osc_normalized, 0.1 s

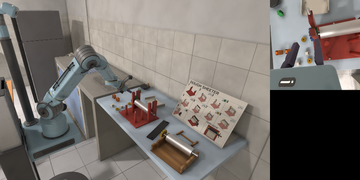R 602 -30 177, 76 0 -65, 0 -100 1, 43. Base. Camera -29 -1004 752, 51 74 -44, 82 -57 1

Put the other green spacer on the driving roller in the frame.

[0.069, 0.069, 0.100, -0.005, 0.005, 0.011, -0.20, 0.000, 0.000, 0.000]
